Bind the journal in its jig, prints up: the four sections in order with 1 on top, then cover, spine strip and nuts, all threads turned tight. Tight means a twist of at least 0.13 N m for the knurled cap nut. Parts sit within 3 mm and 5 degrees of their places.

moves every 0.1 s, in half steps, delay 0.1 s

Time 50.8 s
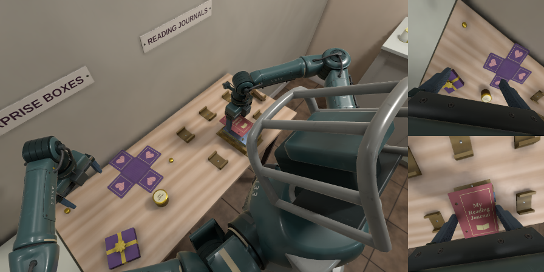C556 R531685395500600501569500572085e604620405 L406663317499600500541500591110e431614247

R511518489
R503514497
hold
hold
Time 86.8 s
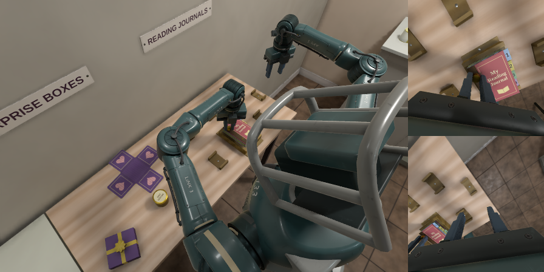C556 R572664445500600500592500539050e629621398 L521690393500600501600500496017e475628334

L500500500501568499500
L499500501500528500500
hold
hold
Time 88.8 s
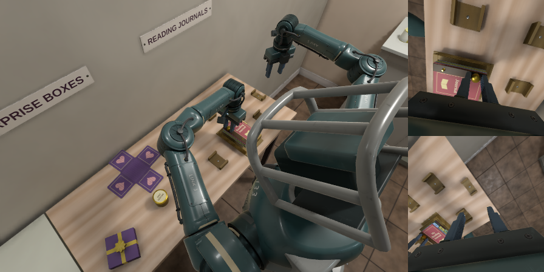C556 R572664446500600500592500539050e629621398 L521690392500600500421500562023e477622333

L500500500497386500500
L501500501500386500500
L500500500500386500500
L501500499500384500500
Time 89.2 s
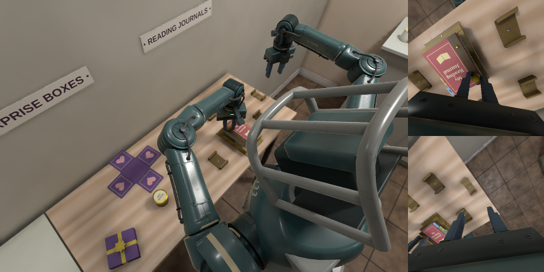C556 R572664445500600500592500539050e629621398 L521690393500600499401500484023e478620333

L500500500497384500500
L500500500497386500500
L501500501500386500500
L501500501500400500486
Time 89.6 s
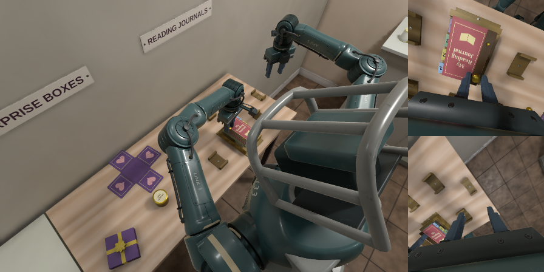C556 R572664446500600500592500539050e629621398 L521690392501600500446500416023e480617333

L500500500500478500500
L500500500500562500500
L499500499500606500500
L500500500500614500500e494510500
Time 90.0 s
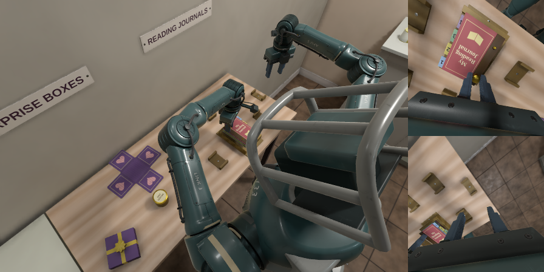C556 R572664445500600500592500539050e629621398 L521690393501600500445500416017e480616333

L499500501503614500500
L500500500503614500500
L497500500501616499500
L499500501500616500500
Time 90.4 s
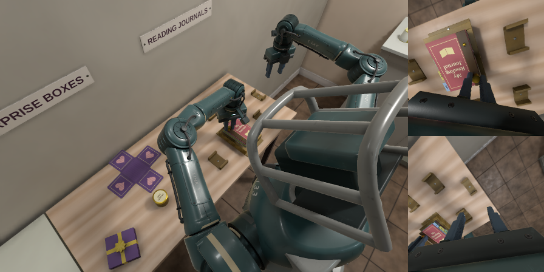C556 R572664445500600500592500539050e629621398 L521690392500600499401500485017e479619333

L500500500500614500500
L500500500501614499500
L500500500501614499500
L500500500501614499500
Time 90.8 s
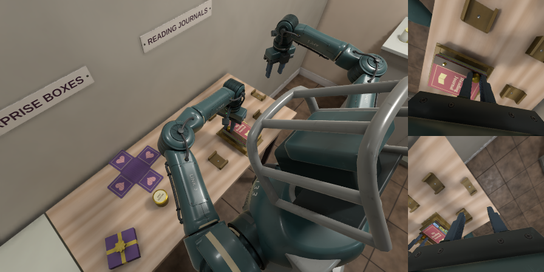C556 R572664445500600500592500539050e629621398 L521690392500600499422500563017e478622334

L499500501501614499500
L499500501501614499500
L500500500501616501500
L500500500501614501500
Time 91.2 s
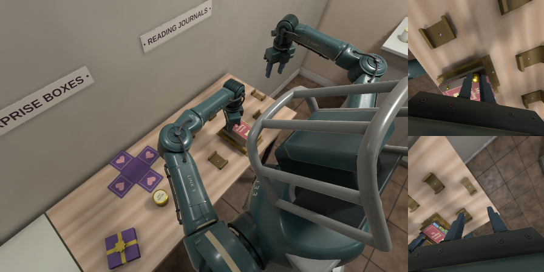C556 R572664445500600500592500539050e629621398 L521690393499600500494500600017e476625334

L500500500500614500500
L499498501500614497500
L499498501501616499500
L500500500501614499500e496504499
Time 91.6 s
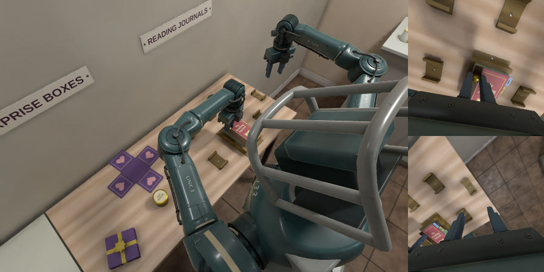C556 R572664446500600500592500539050e629621398 L521690393499600500570500572017e476627334

L500500500501614501500
L500500500501614501500
L500500500500616500500
L500500500501608499500
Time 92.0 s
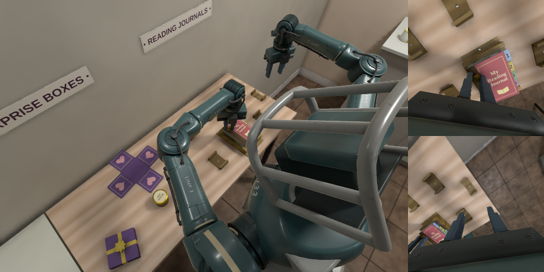C556 R572664445500600500592500539050e629621398 L521690393499600501600501496017e475629334

L500500500500568500500
L500500500500526500500
hold
hold
